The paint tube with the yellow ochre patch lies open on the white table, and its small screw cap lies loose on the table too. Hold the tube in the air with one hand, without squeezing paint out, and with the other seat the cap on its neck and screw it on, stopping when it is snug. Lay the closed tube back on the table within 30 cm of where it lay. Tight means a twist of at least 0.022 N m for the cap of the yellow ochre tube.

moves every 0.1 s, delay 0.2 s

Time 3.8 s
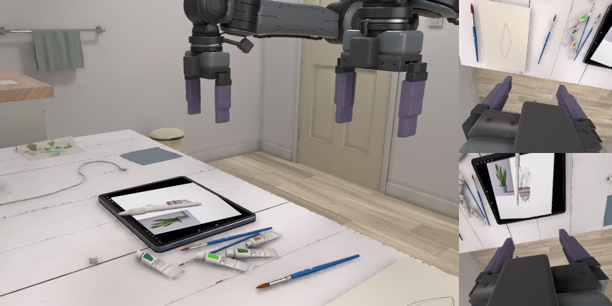C517 R489547471500600500441500581094e568500514 L551536401500600500441500581094e637500421

hold
B503498503
B509492509
B518483518
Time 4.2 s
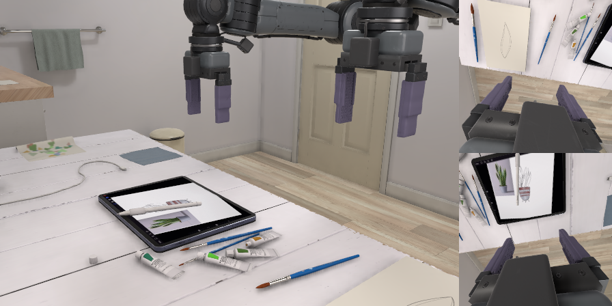C517 R489547471500600500441500581094e568500514 L551536401500600500441500581094e637500421

B528475527
B536469534
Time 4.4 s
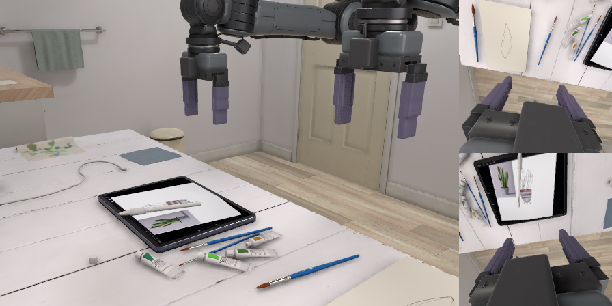C517 R486548468500600500439500580094e566500513 L550536400500600500439500580094e636500421

B541465539
B545461543
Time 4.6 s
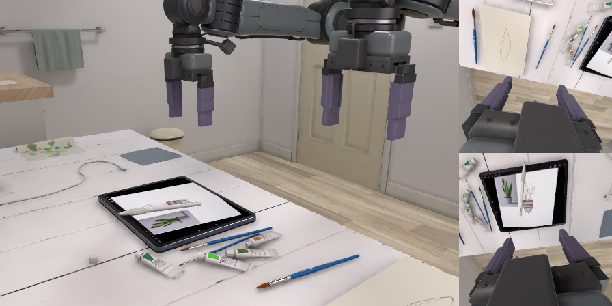C517 R478547463500600500436500577094e557500511 L544536397500600500436500577094e631500422

B548460545
B548460546
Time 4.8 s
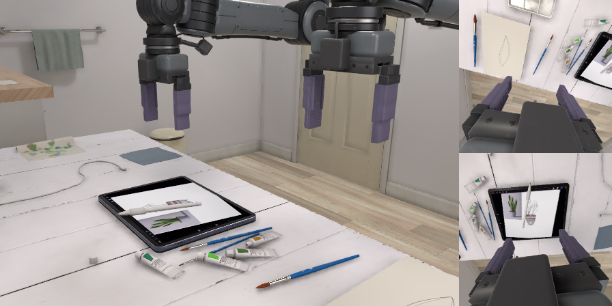C517 R467547454500600500431500573094e543500508 L537536393500600500431500573094e622500423

B546461544
B542465540
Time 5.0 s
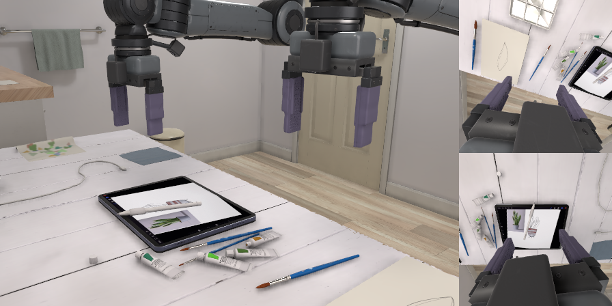C517 R455547443500600500426500568094e528500502 L529536387500600500426500568094e613500424

B536470534
B528475528
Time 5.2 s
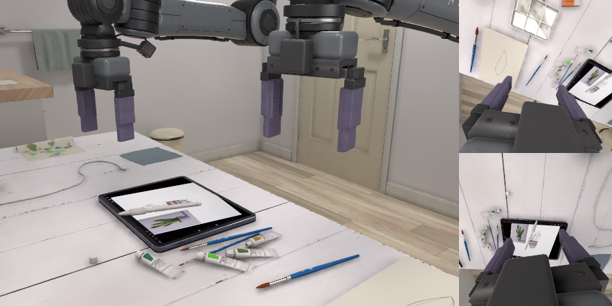C517 R444547432500600500422500562094e513500496 L523536381500600500422500562094e603500423

B520482520
B511490511
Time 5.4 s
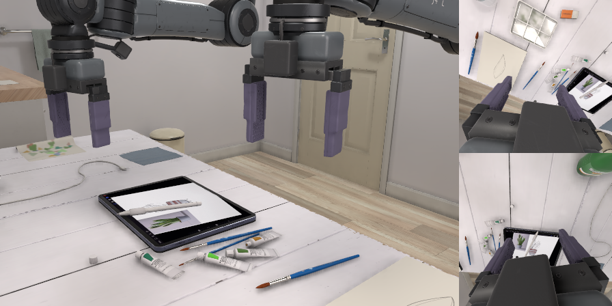C517 R436547421500600500418500558094e498500488 L517536375500600500418500558094e593500422

hold
hold
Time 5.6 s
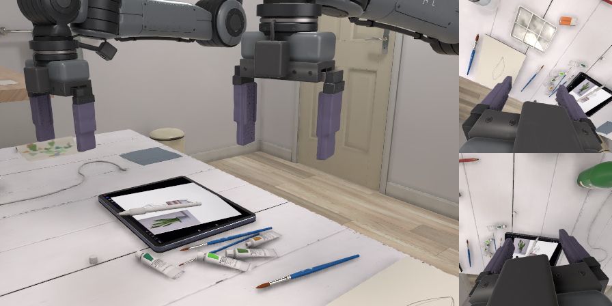C517 R433547418500600500417500556094e494500486 L515536374500600500417500556094e590500422

hold
hold
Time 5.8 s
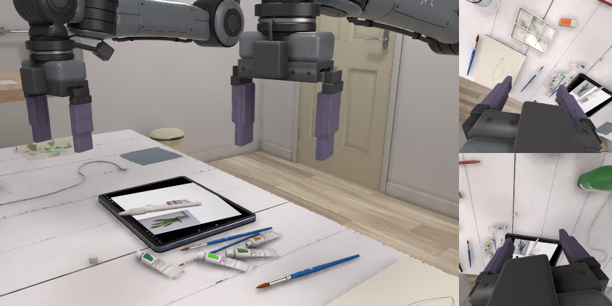C517 R434547418500600500417500556094e494500486 L516536374500600500417500556094e590500422

hold
hold
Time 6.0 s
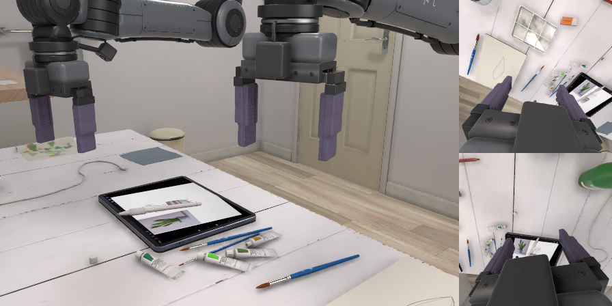C517 R434547419500600500417500556094e494500486 L516536374500600500417500556094e590500422

hold
R500502500 L500502500
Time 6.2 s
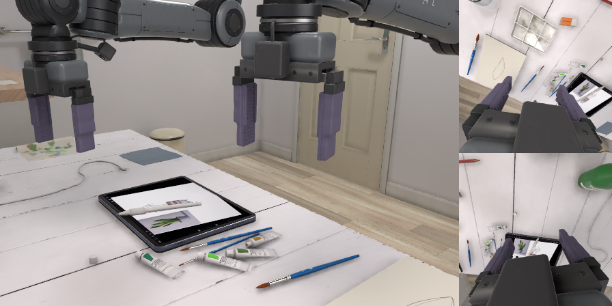C517 R434547418500600500417500556094e494500486 L516536374500600500417500556094e590500422

R500508500e500508500 L500508500e500508500
R500516500e500517500 L500516500e500517500
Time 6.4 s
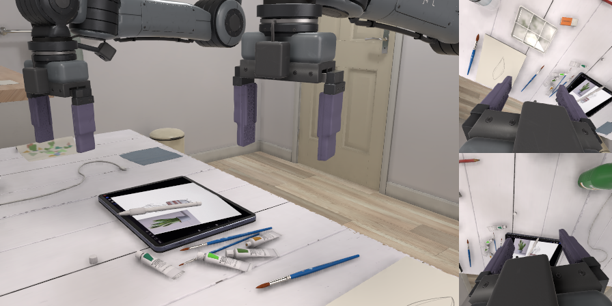C517 R434547418500600500417500556094e494500486 L516536374500600500417500556094e590500422

R500522500e500521500 L500522500e500521500
R500523500e500520500 L500523500e500521500
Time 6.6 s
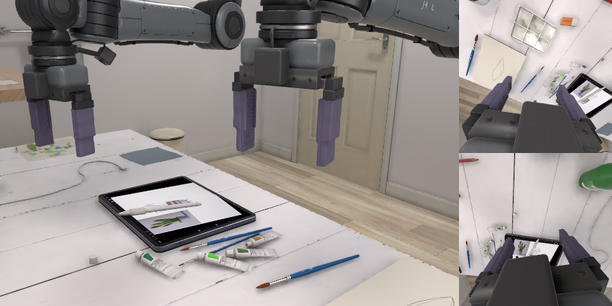C517 R434550418500600500417500556094e494502486 L516539374500600500417500556094e590501422

R500520500e500520500 L500520500e500520500
R500515500e500519500 L500515500e500519500
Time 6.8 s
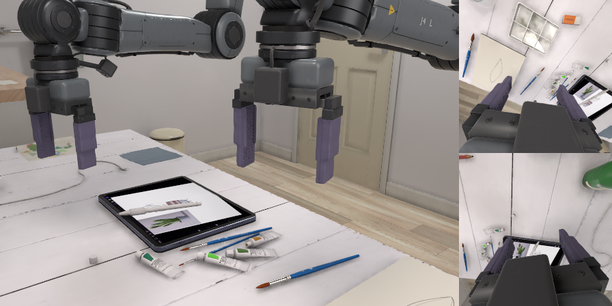C517 R434555418500600500417500556094e494506486 L516544374500600500417500556094e590506422

Re500511500 Le499510500
hold
